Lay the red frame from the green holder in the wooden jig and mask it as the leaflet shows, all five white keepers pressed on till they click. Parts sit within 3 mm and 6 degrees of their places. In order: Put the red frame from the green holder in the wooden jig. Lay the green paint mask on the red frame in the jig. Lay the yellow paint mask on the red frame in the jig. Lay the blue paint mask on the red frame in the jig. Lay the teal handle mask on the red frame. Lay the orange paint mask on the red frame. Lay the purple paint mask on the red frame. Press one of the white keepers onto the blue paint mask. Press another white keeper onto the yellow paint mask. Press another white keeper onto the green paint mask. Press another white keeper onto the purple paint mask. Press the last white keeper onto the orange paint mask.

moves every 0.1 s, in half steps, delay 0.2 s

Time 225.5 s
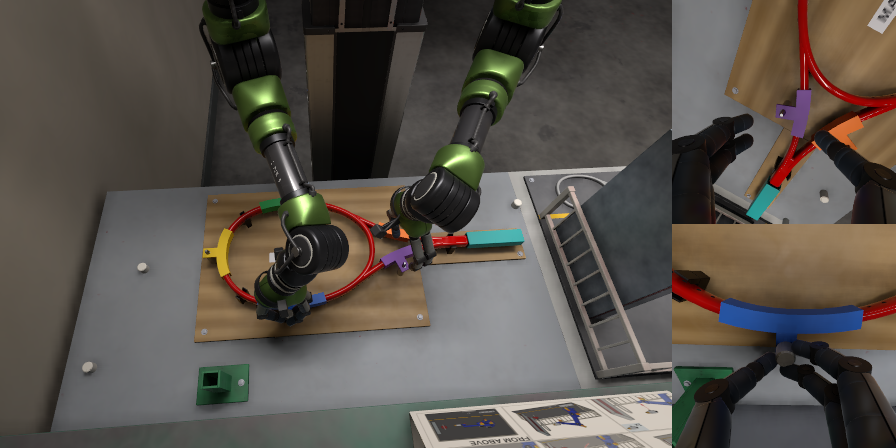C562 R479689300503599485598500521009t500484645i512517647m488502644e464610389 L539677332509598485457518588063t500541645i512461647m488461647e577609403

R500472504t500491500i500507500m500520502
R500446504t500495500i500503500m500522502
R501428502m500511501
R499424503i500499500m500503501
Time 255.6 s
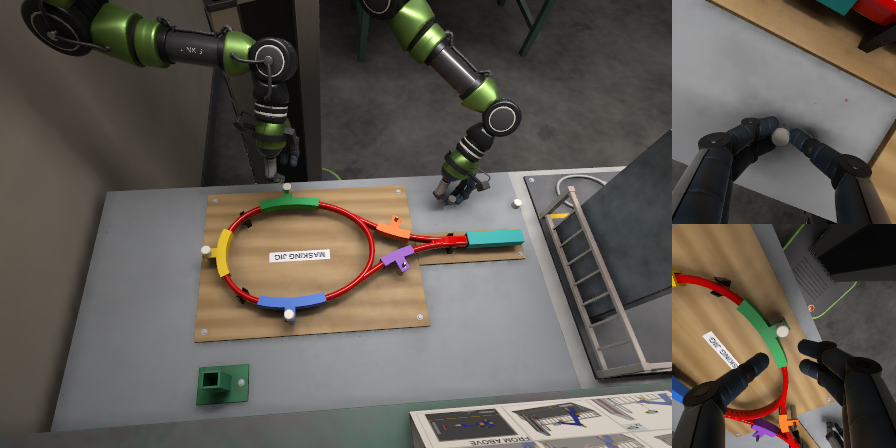C562 R474671375509600501531497595030t500476645i512523646m488523647e390602403 L575703377507598484409500459010t500513645i512486646m488485646e527610442

L470438460500508500500
L448436431500516500500
L431440406500524500500
L421446393500528500500
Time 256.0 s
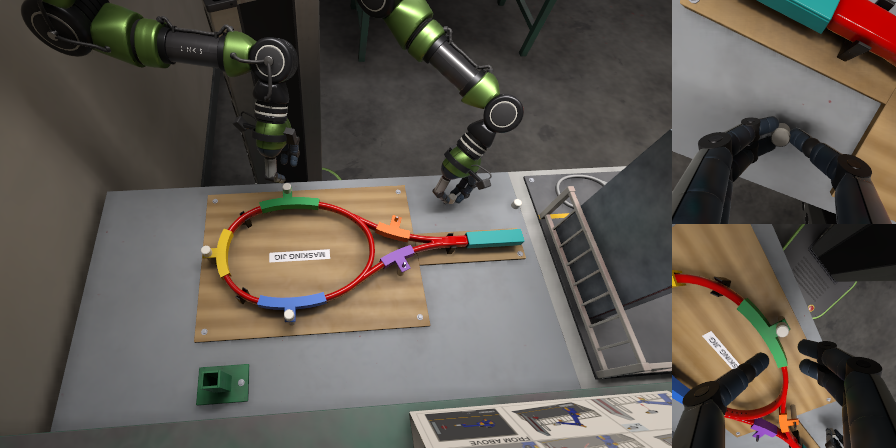C562 R474671376509600501531497595030t500476645i512523646m488523647e390602403 L571695372507599484407500462010t500513645i512486646m488485646e526610444

L416452389500532500500
L414456386498532501500
L414458386498532501500
L413460387499532503500
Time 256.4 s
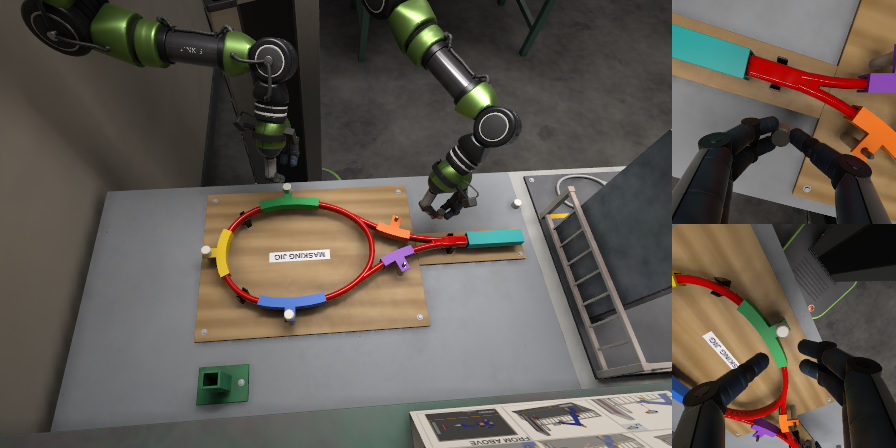C562 R474671375509600501531497595030t500476645i512523646m488523647e390602403 L559687355505599484403501477010t500513645i512486646m488485646e530610439

L414462388499530503500
L418466392499528503500
L432480412498520501500
L451494436498512501500
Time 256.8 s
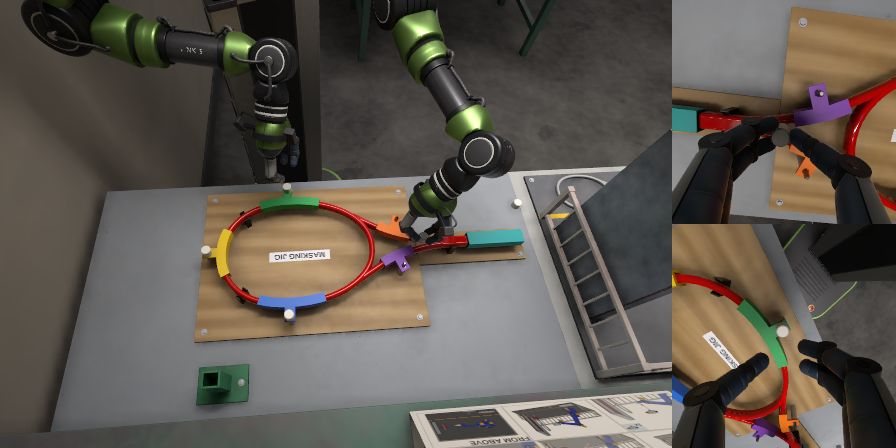C562 R474671375509600501531497595030t500476645i512523646m488523647e390602403 L546681337502599483400501494010t500513645i512486646m488485646e534609427

L471502466498506501500
L486502485
hold
hold
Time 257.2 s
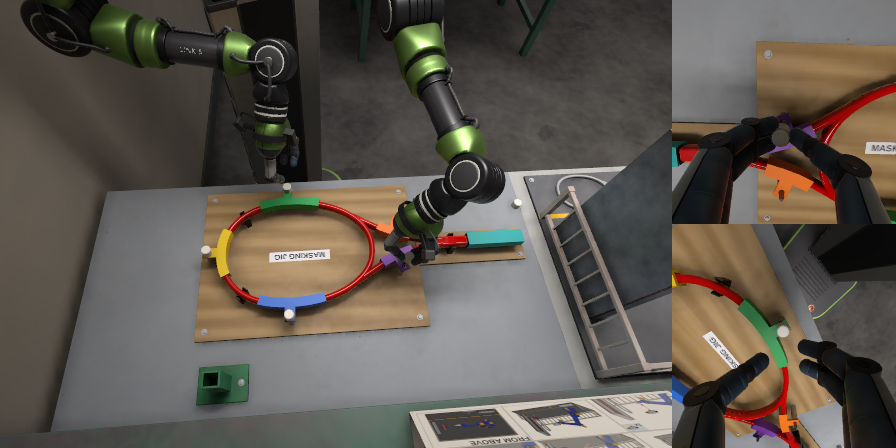C562 R474671375509600501531496595030t500476645i512523646m488523647e390602403 L539681329500599483400500499010t500513645i512486646m488485646e534607420

hold
hold
L501512502505500497500
L499524503509500495500
L499530503510500494500
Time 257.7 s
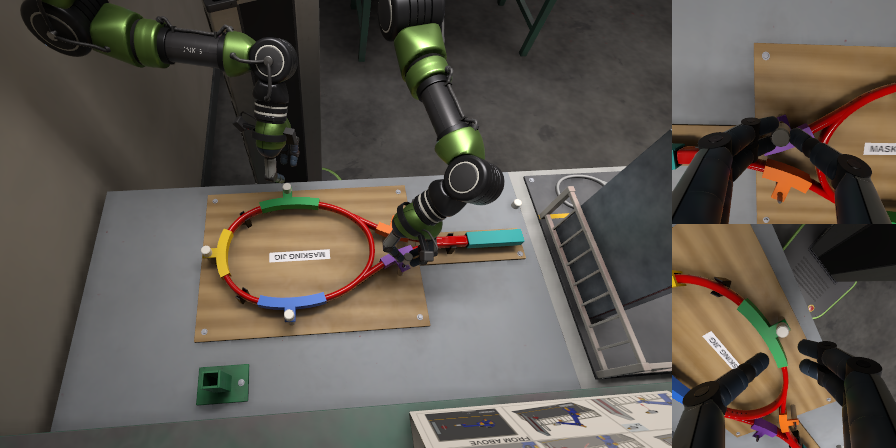C562 R474671375509600501531496595030t500476645i512523646m488523647e390602403 L539681329500598483400500499010t500513645i512486646m488485646e534607419

L499530503
L499528503
L499526503
hold
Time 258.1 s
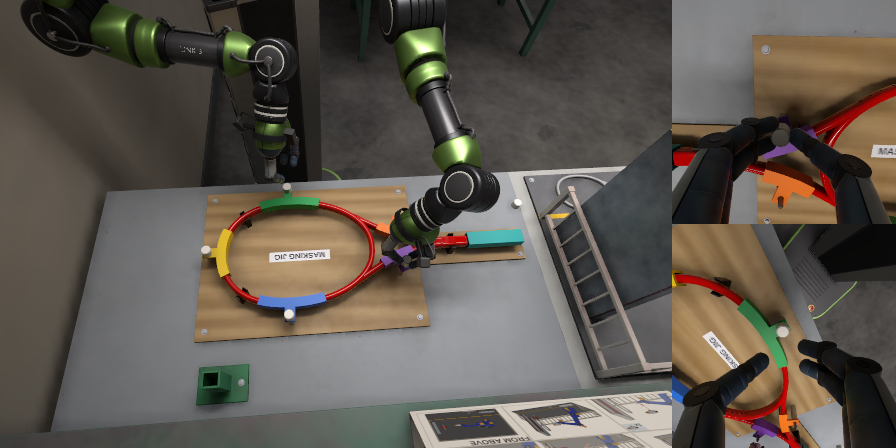C562 R474671375509600501531496595030t500476645i512523646m488523647e390602403 L539686329503599487400503500010t500513645i512486646m488485646e535606416

L501508502499500498500
hold
hold
hold
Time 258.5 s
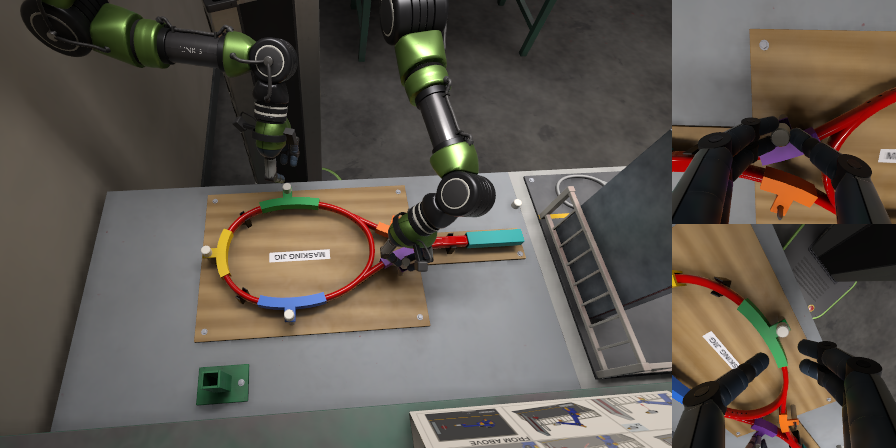C562 R474671375509600501531496595030t500476645i512523646m488523647e390602403 L539689329503599488400503499010t500513645i512486646m488485646e535606416

L501502502t500487495i500511496m500511496
L501504502t500480490i500517493m500517493
L501512502t500479490m500517493
L501518502
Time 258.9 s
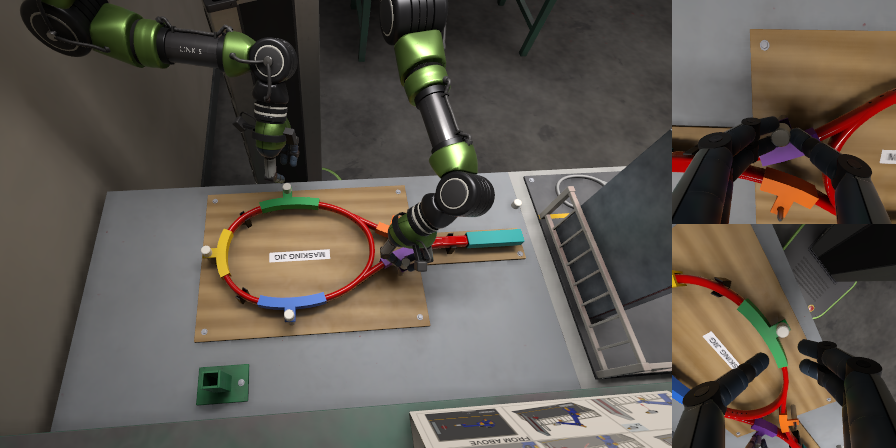C562 R474671375509600501531496595030t500476645i512523646m488523647e390602403 L539689329504599487400504500009t500513645i512488646m488486646e535606416

L501522502t500479490i500516493
R501500502 L501524502
L501524502
L501522502
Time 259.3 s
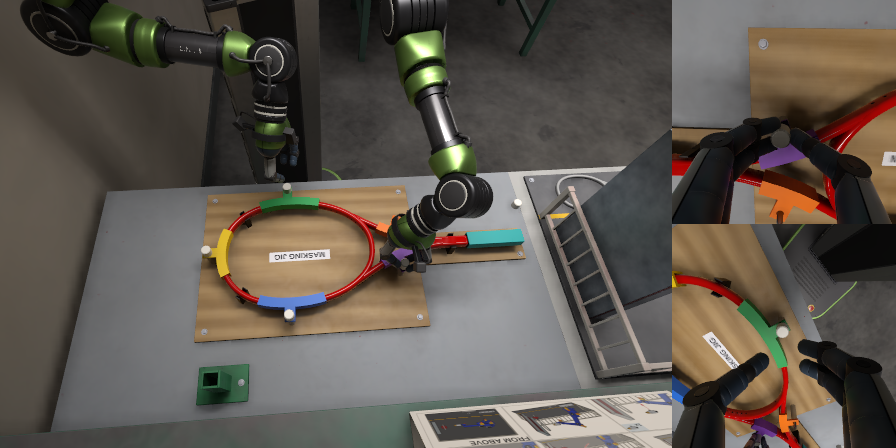C562 R474671376509600501531497595030t500476645i512523646m488523647e390602403 L539690329504599487400504500008t500512644i512489645m488487645e535606415

L501512502
L502502503
L502492503
L502486503
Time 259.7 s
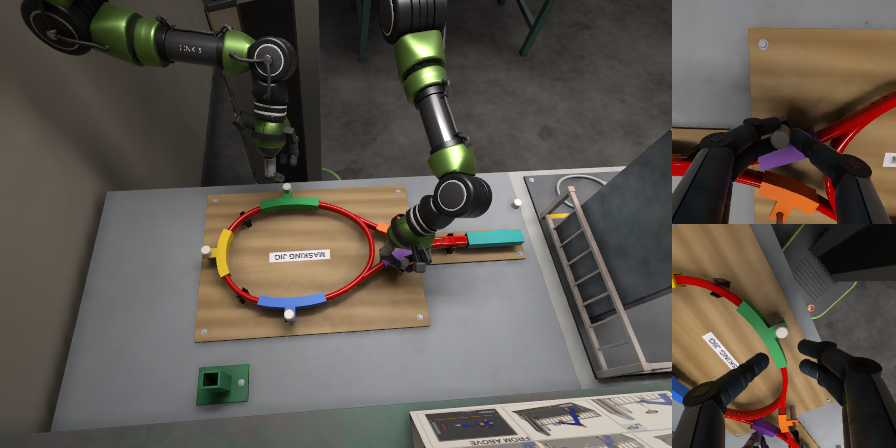C562 R474671376509600501531497595030t500476645i512523646m488523647e390602403 L539690329504599487400504500007t500512644i512489645m488486645e535606415

L501486502
hold
L501488502
hold
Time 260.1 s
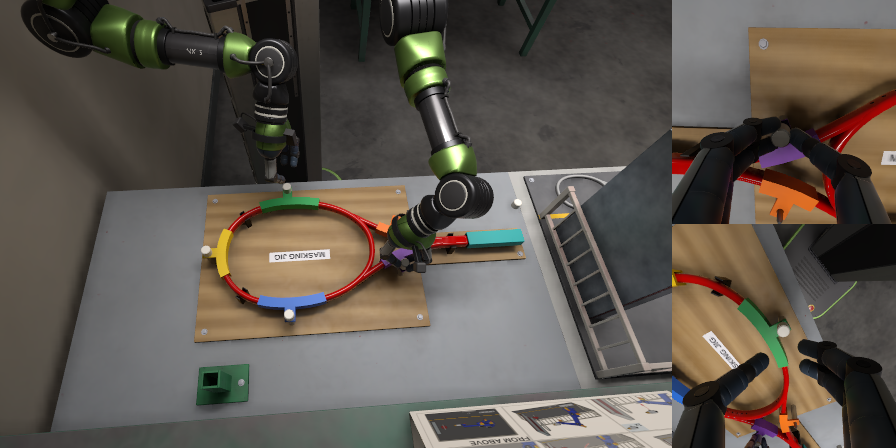C562 R474671375509600501531496595030t500476645i512523646m488523647e390602403 L539690329504599488400504500008t500513645i512488646m488487645e535606416

hold
L501494502t500484492i500512494m500512495
L501496502t500494498i500504499m500504499
Lt500501500i500499500m500499500
L501498502t500502500i500498500m500498500
L501498502t500503500i500497500m500497500
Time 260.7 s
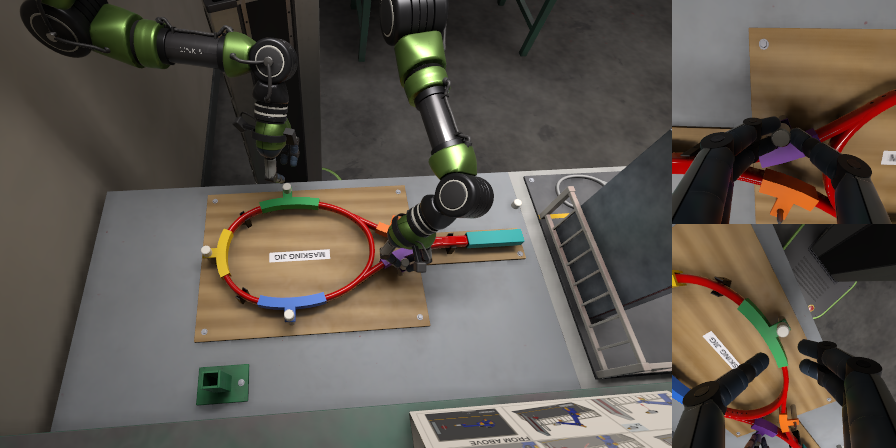C562 R474671375509600501531496595030t500476645i512523646m488523647e390602403 L539689329504599488400504500010t500514645i512487647m488486646e535606416

L501494502t500503500i500496500m500496500
L499474503t500513500i500486500m500488501
L506452506500498500500t500517500i500483500m500485501
L534444522502484499500t500513500m500488500
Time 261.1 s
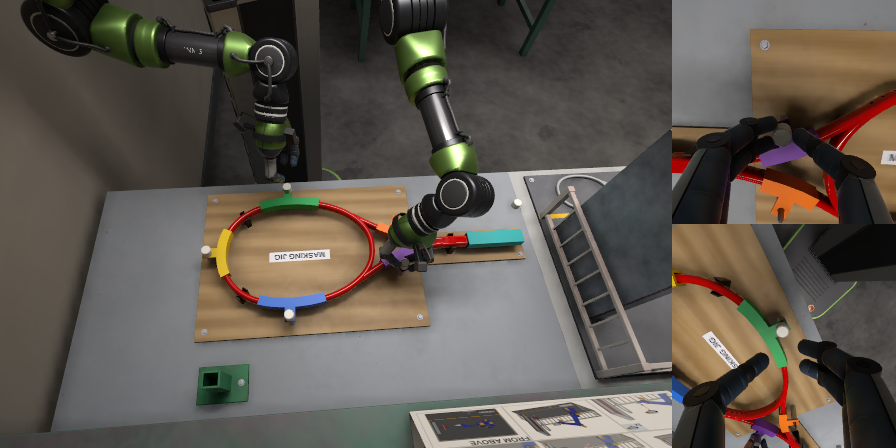C562 R474671375509600501531496595030t500476645i512523646m488523647e390602403 L539688329504599487400504499022t500520645i512482647m488480646e535606416

L569450543501464497500
L603474565501442495500
L624492578501426495500
L635510583501414495500
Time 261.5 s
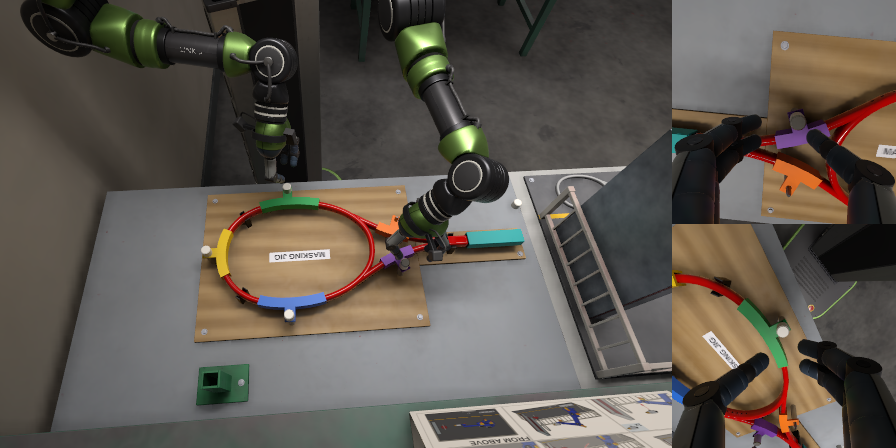C562 R474671375509600501531496595030t500476645i512523646m488523647e390602403 L548681334507599489401505484047t500533646i512468647m488469646e534608423

L636518582500408496500
L633522580499406494500
L630522579497406495500
L628522580497406495500
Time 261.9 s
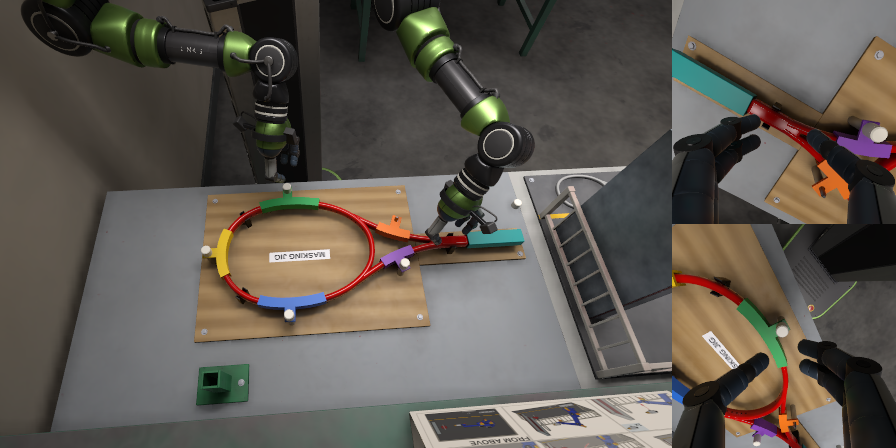C562 R474671375509600501531496595030t500476645i512523646m488523647e390602403 L569683346513599494420507441047t500533646i512468647m488468646e533609433

L630524579495406496500
L634526582494406497500
L637526584491408496500
L639526583491414496500
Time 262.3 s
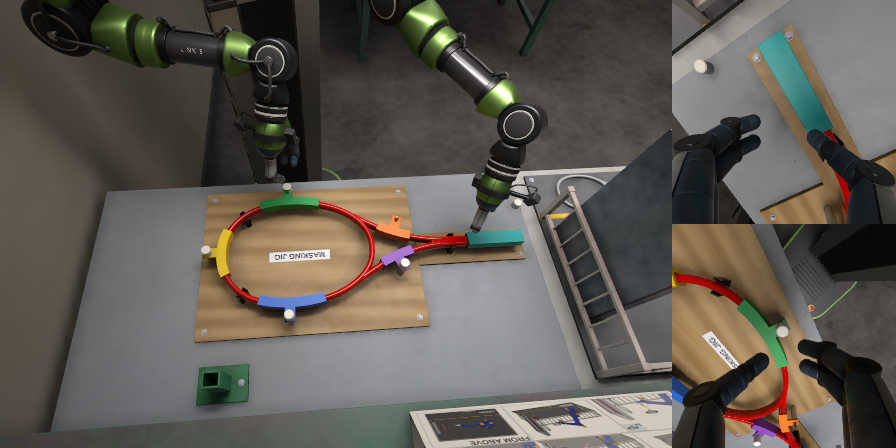C562 R474671375509600501531496595030t500476645i512523646m488523647e390602403 L590687359516599499459506409047t500533646i512468647m488468646e532610437

L633524580491424496500
L608520566494442497500
L581514552495460496500
L549508532498478497500
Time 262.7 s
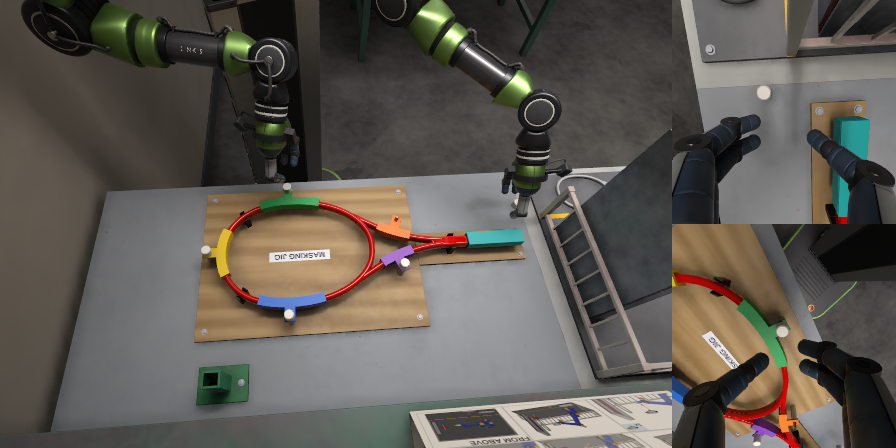C562 R474671375509600501531496595030t500476645i512523646m488523647e390602403 L611691371516599501501501400047t500533646i512468647m488468646e535609436

hold
hold
hold
hold
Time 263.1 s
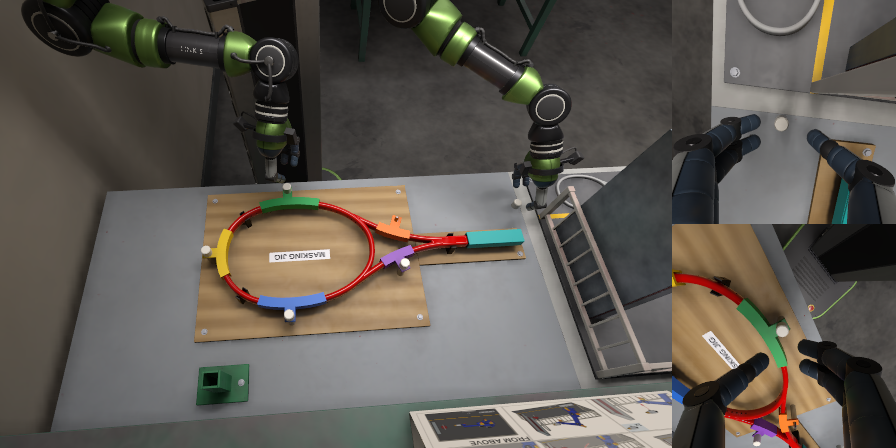C562 R474671375509600501531497595030t500476645i512523646m488523647e390602403 L617692375517599502511500401047t500533646i512468647m488468646e537609436

L498518501t500496500i500504500m500504500
L498536501t500495500i500505500m500505500
L498548501t500495500i500505500
L498548501t500495500i500505500m500505500
L499542503t500495500i500505500m500505500
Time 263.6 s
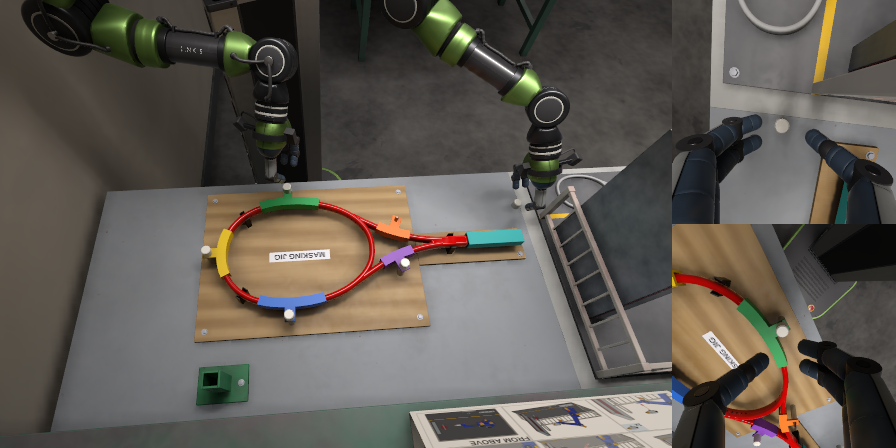C562 R474671375509600501531497595030t500476645i512523646m488523647e390602403 L617695375517599502511500401040t500529646i512471647m488472646e538609435

L499536503t500495500i500505500
Lt500495500i500505500m500504500
L498510501t500495500i500505500m500504500
L498502501t500495500i500505500m500504500
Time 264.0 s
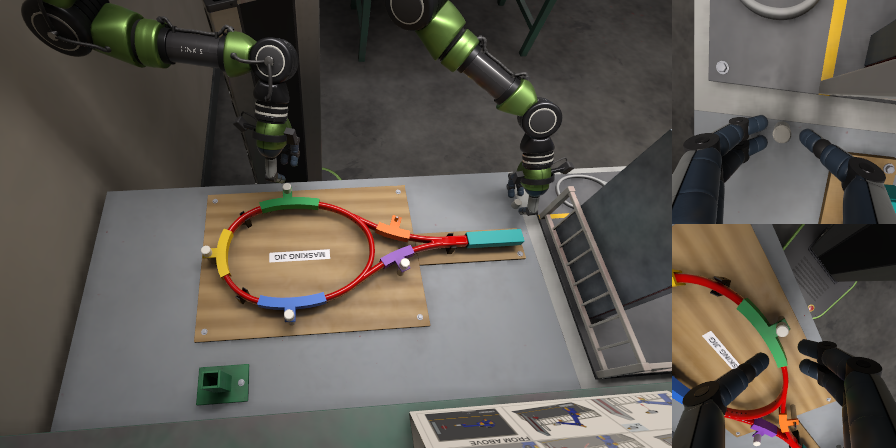C562 R474671375509600501531497595030t500476645i512523646m488523647e390602403 L617702375517599502511500401029t500523646i512477647m488477646e541609433

Lt500495500i500505500m500504500
Lt500495500i500505500m500504500
Lt500495500i500505500m500504500
Lt500495500i500505500m500504500
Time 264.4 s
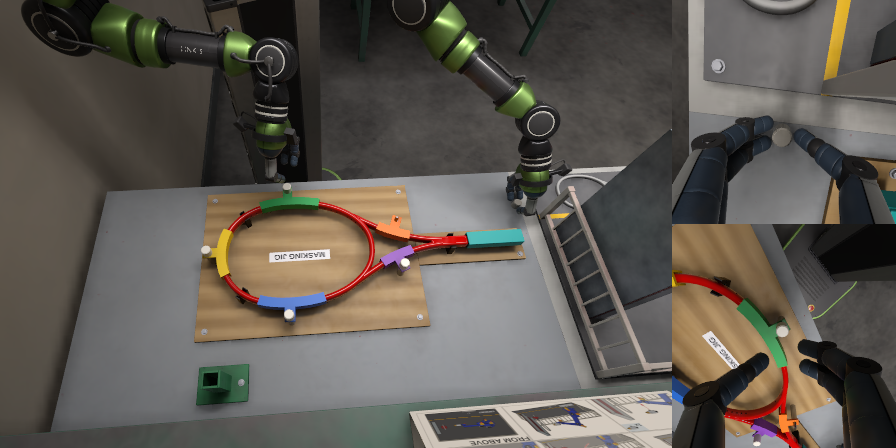C562 R474671375509600501531497595030t500476645i512523646m488523647e390602403 L617703375517598502511500401018t500517646i512482647m488481646e541609433

Lt500497500i500505500m500504500
Lt500498499i500501499m500501500
Lt500495498i500503498m500502499
Lt500492496i500506497m500505498
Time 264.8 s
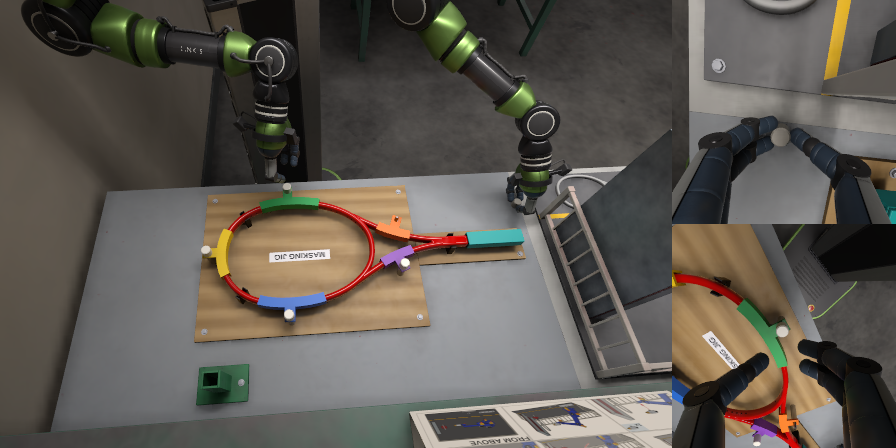C562 R474671375509600501531497595030t500476645i512523646m488523647e390602403 L617703375517598502511500401012t500514646i512486647m488484647e541609433

Lt500491496i500507497m500506498
hold
hold
L495478499t500493498i500506498m500507498
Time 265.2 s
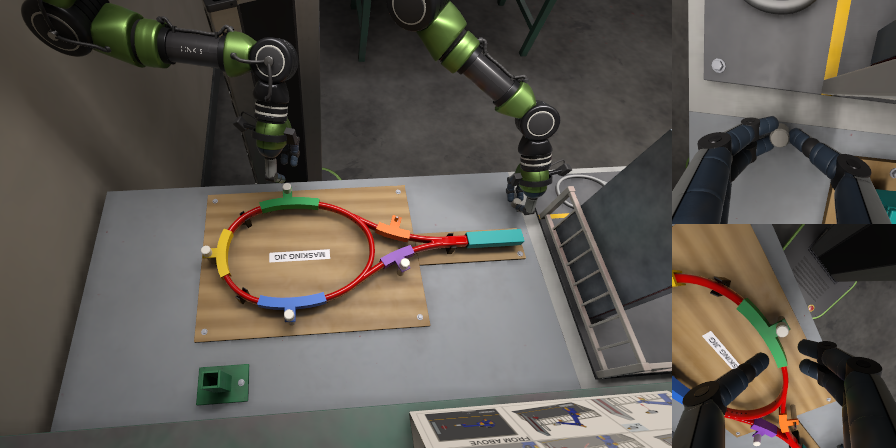C562 R474671375509600501531497595030t500476645i512523646m488523647e390602403 L617703375517599502511500401010t500512645i512486646m488484646e541609433

L482456497500504500500
L445440488500518500500
L403438480500532500500
L368444473500546500500
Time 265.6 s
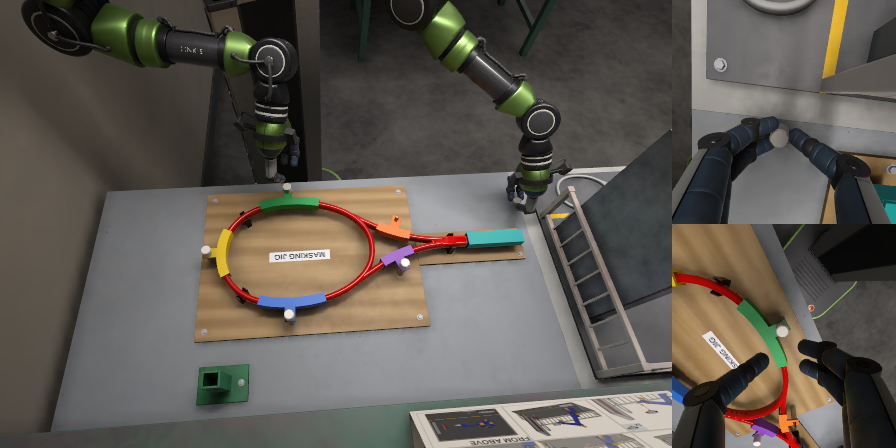C562 R474671375509600501531497595030t500476645i512523646m488523647e390602403 L616699374517599502509500400010t500512645i512486646m488484646e537609435

L347452469500556500500
L338458465500564500500
L335462464498570501500
L335464464499572503500
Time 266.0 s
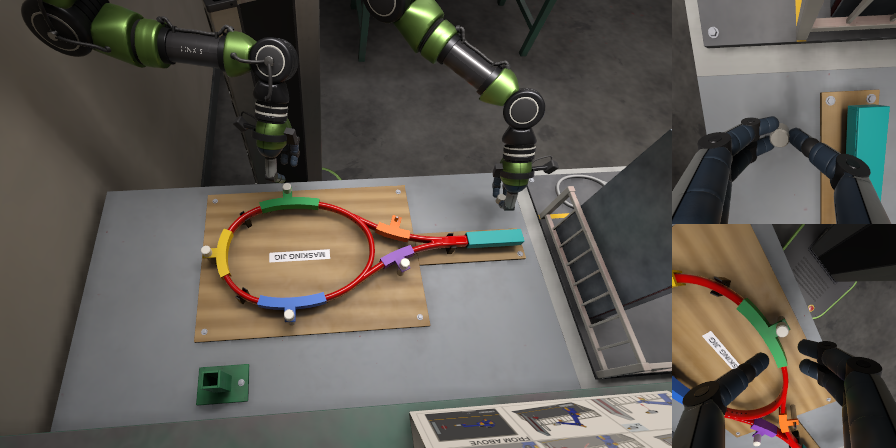C562 R474671375509600501531497595030t500476645i512523646m488523647e390602403 L596691370518598498485501401010t500512645i512486646m488484646e525610444

L334464465499572503500
L333464464499570503500
L333466464499568503500
L338470465498562501500
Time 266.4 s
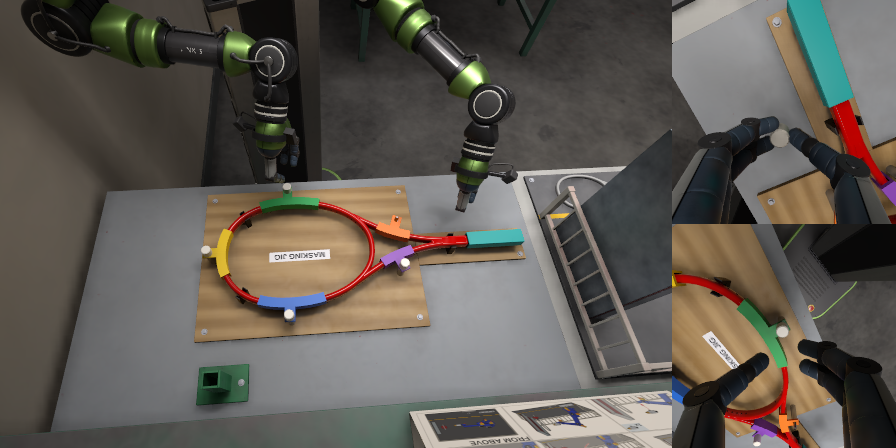C562 R474671375509600501531497595030t500476645i512523646m488523647e390602403 L570685364515598492449501414010t500512645i512486646m488484646e521609452

L352476469498554501500
L384490475498540501500
L418502483499524503500
L453508491
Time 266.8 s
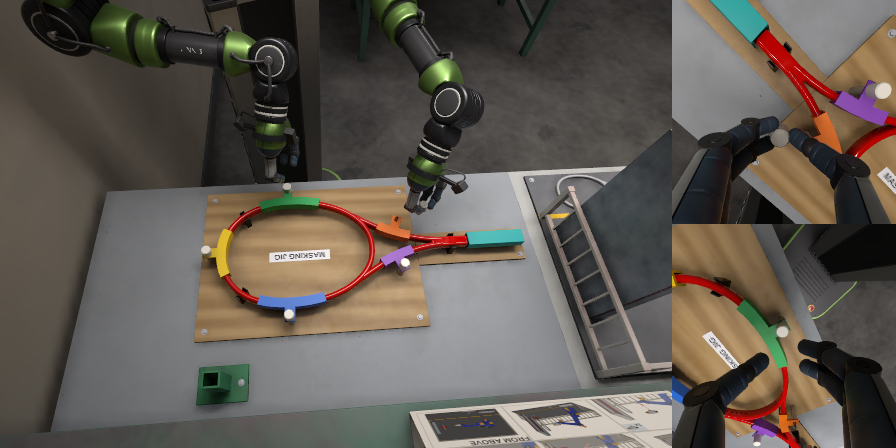C562 R474671376509600501531497595030t500476645i512523646m488523647e390602403 L545680358513598487424501435010t500512645i512486646m488484646e523608457

hold
hold
hold
hold
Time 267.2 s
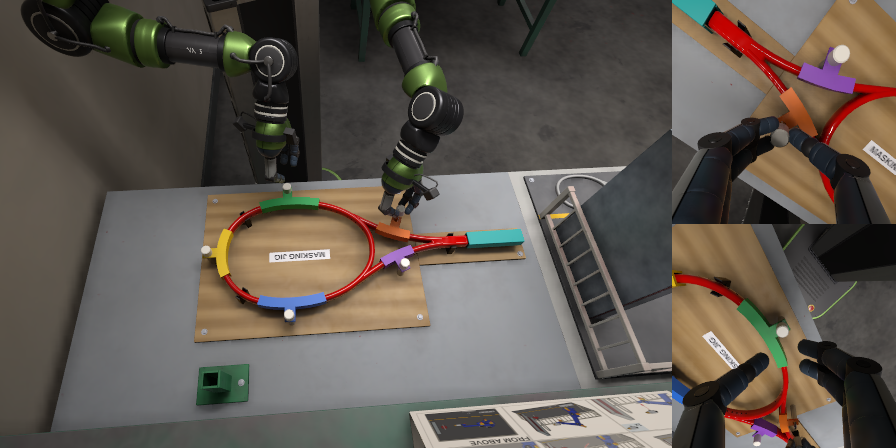C562 R474671375509600501531497595030t500476645i512523646m488523647e390602403 L537681356511598486420500441010t500512645i512486646m488484646e524608456

hold
L500512500506500503500
L500524500510500506500
L502530499511500507500
L502530499510500506500
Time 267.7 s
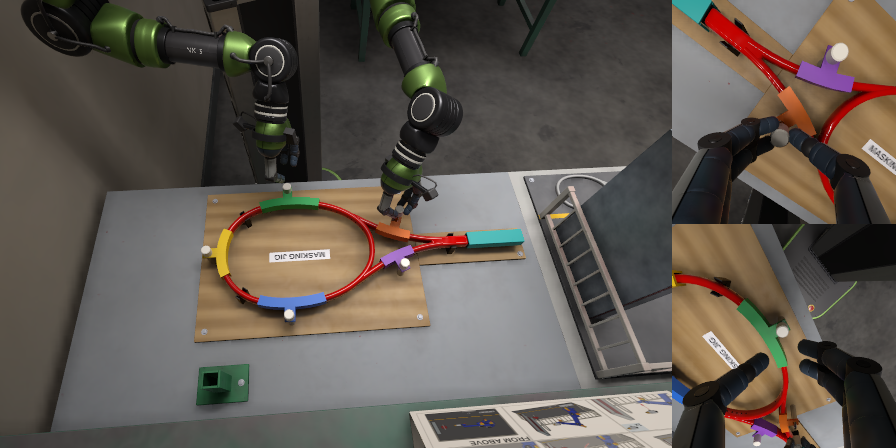C562 R474671376509600501531497595030t500476645i512523646m488523647e390602403 L537682356510599488419500441010t500512645i512486646m488484646e525609455

L500528500
L500524500
L499518503
hold
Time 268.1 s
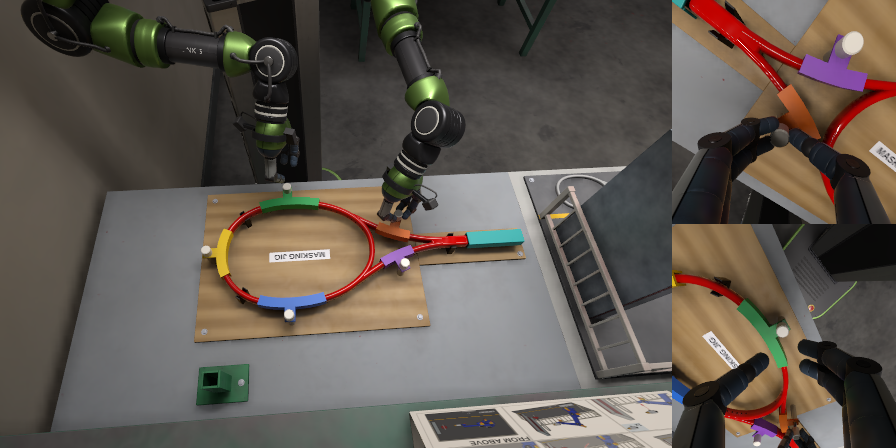C562 R474671375509600501531496595030t500476645i512523646m488523647e390602403 L537687356507599493419501441010t500512645i512486646m488484646e526609451

hold
hold
hold
L500500500t500488494i500509497m500512495
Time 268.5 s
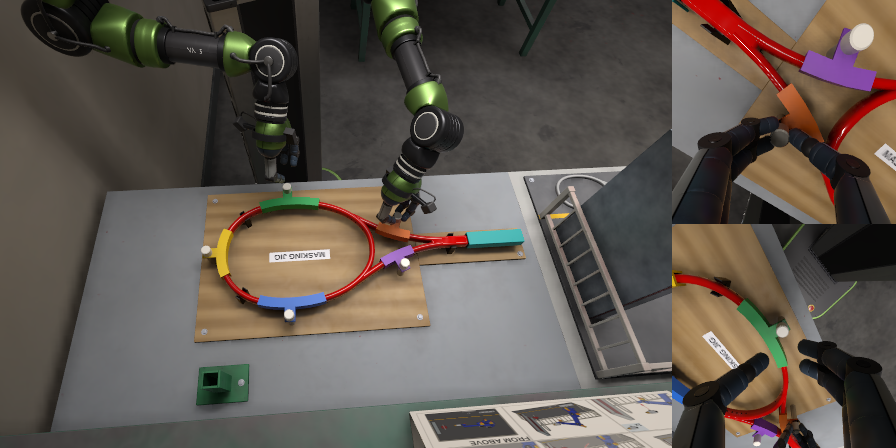C562 R474671375509600501531497595030t500476645i512523646m488523647e390602403 L537689356507600493419501441010t500512645i512486646m488484646e526609451

L498504501t500480490i500515494m500518492
L498512501t500480490i500516494
L499518503t500481490m500518492
L501522502m500519492
L499524503
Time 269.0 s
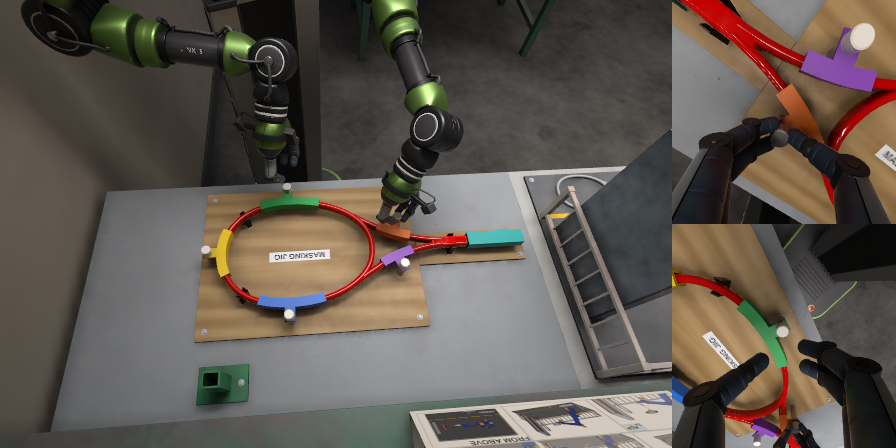C562 R474671375509600501531497595030t500476645i512523646m488523647e390602403 L537690356507600493419501441008t500511644i512488646m488485646e526609450

L499524503
L499522503t500481490i500516493m500516494
L499512503
L499502503
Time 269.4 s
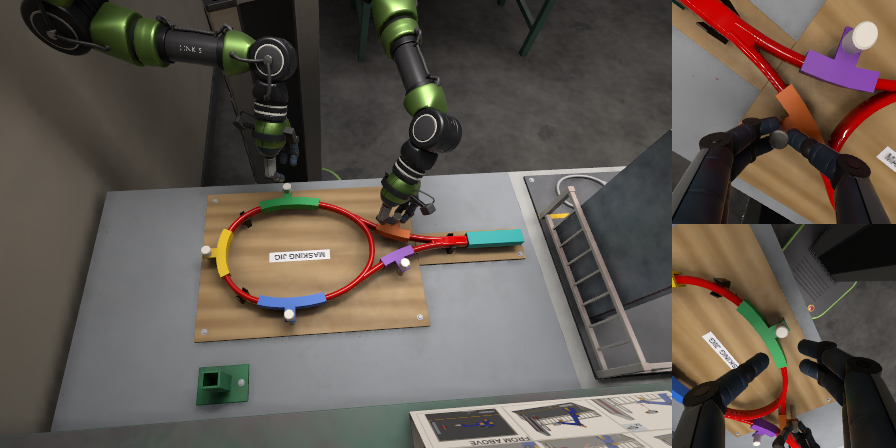C562 R474671376509600500531497595030t500476645i512523646m488523647e390602403 L537690356507599492420501441007t500510643i512488646m488484645e526609450

L500494504
L499486503
L499486503
hold
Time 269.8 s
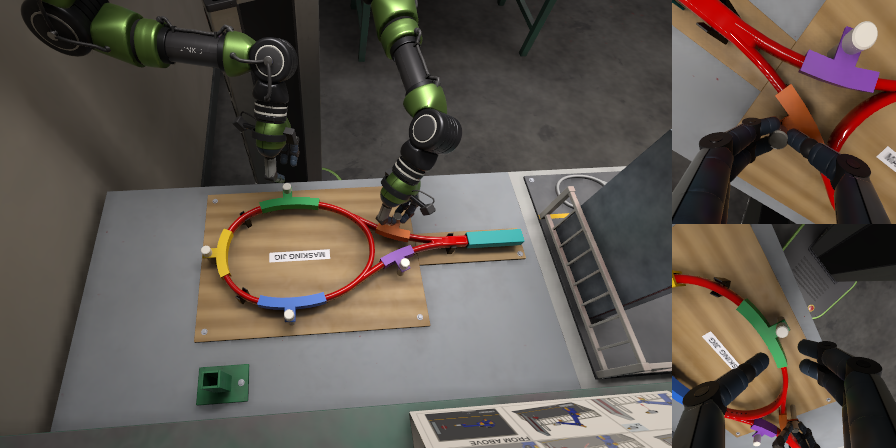C562 R474671375509600501531496595030t500476645i512523646m488523647e390602403 L537690356507599493419502441007t500510643i512488646m488484645e526609450

hold
hold
L499494503t500485493i500512495m500513496
L499496503t500495498i500504499m500504499
L499498503t500501500i500499500m500499500
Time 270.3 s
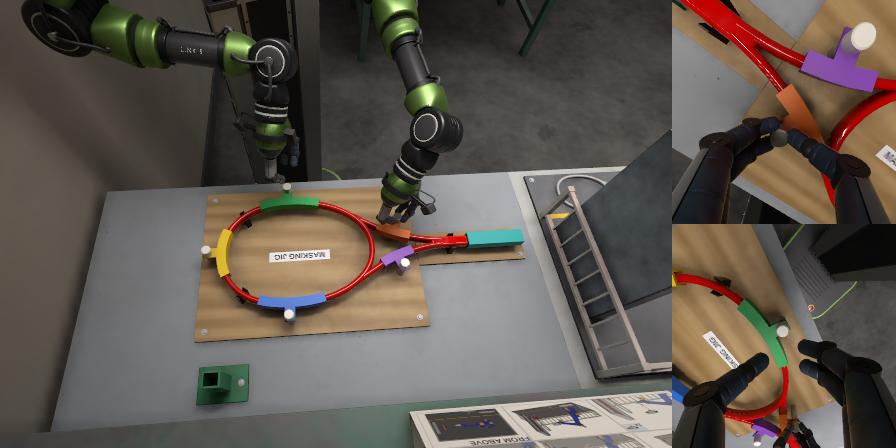C562 R474671375509600501531496595030t500476645i512523646m488523647e390602403 L537689356507600493419501441008t500511644i512487646m488484646e526609451

Lt500502500i500498500m500498500
Lt500503499i500497499m500497499
L499494503t500503499i500496499m500496499
L499478503t500514501i500486500m500487500
L499456503t500522502i500476500m500480501
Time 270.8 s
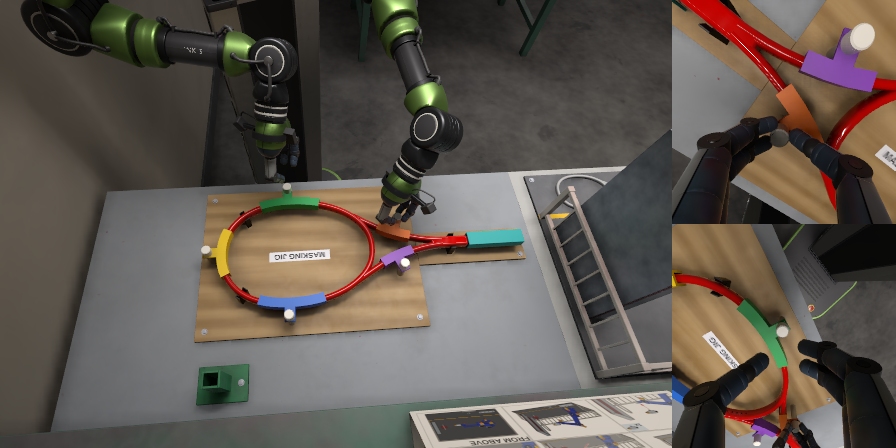C562 R474671375509600501531496595030t500476645i512523646m488523647e390602403 L537689356507600493419501441014t500514644i512484646m488481646e526609451

L499432510t500526502i500475501m500477501
L497414523i500484500m500486500
L496402537t500510500
L496400549
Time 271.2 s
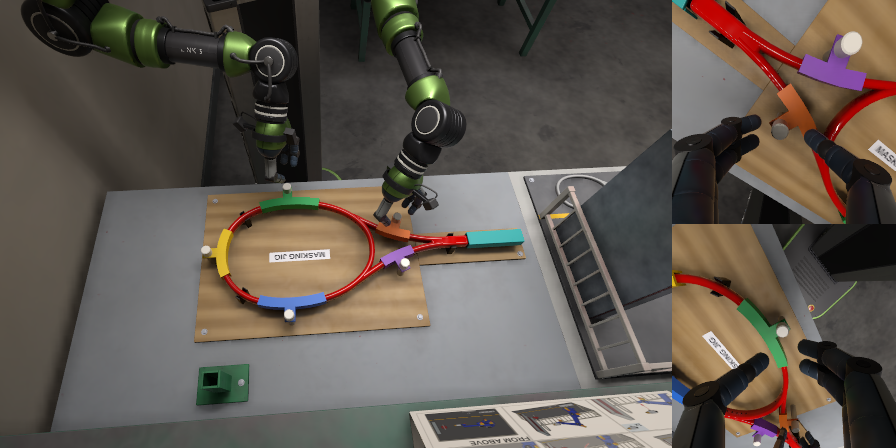C562 R474671375509600501531496595030t500476645i512523646m488523647e390602403 L537682357507600493419501441060t500538646i512461647m488460647e525609454

L495414551
L496432544
L497456530
hold
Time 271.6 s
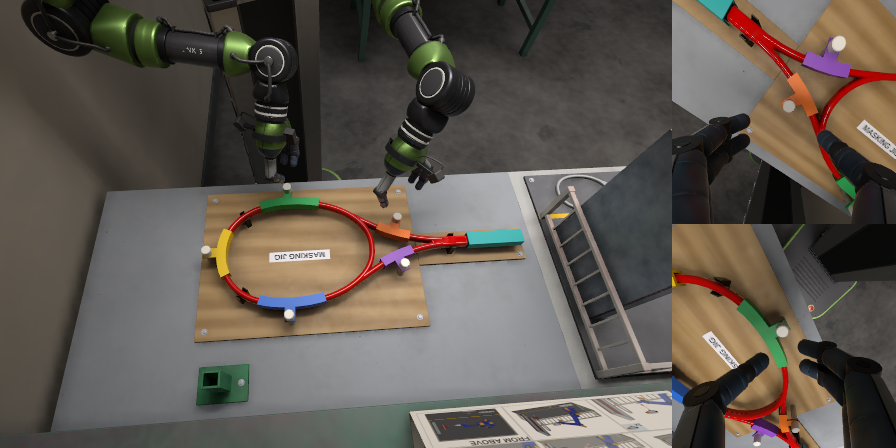C562 R474671376509600501531496595030t500476645i512523646m488523647e390602403 L536667363507599492419501441069t500544646i512457646m488457646e522607462

hold
hold
hold
hold
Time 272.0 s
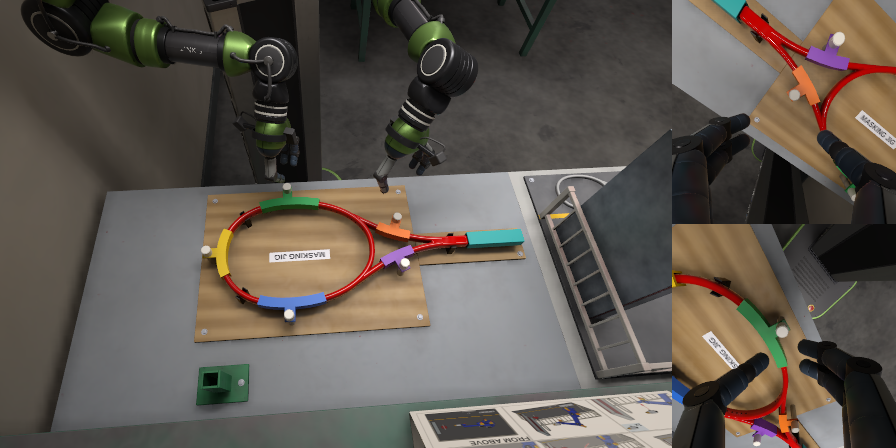C562 R474671376509600501531497595030t500476645i512523646m488523647e390602403 L536663366507600493419501441069t500544646i512457646m488457646e522607463

hold
hold
hold
hold
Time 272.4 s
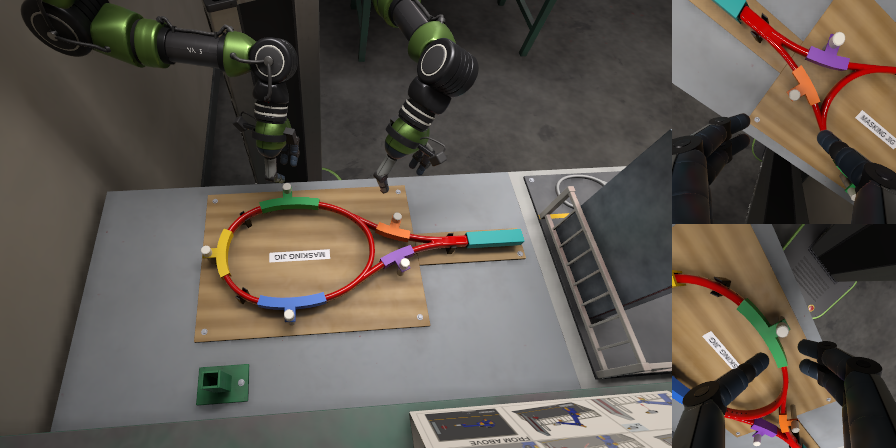C562 R474671376509600501531497595030t500476645i512523646m488523647e390602403 L536663366507600493419501441069t500544646i512457646m488457646e522607463

hold
hold
hold
hold
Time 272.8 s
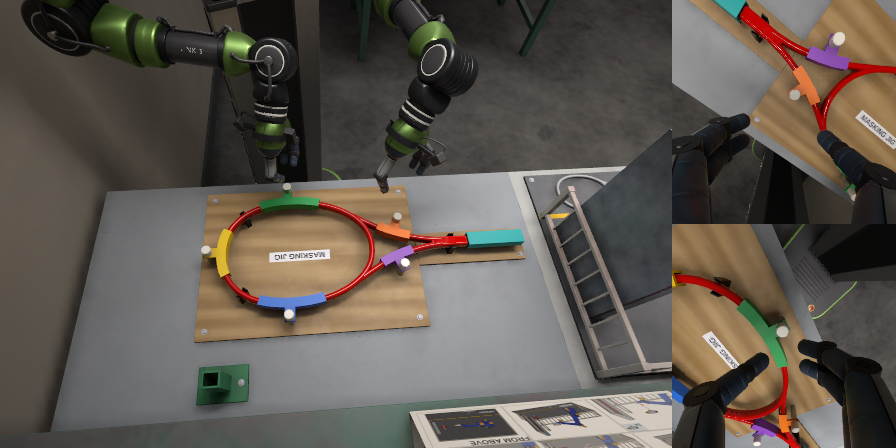C562 R474671375509600501531497595030t500476645i512523646m488523647e390602403 L536663366507600493419501441069t500544646i512457646m488457646e522607463

done
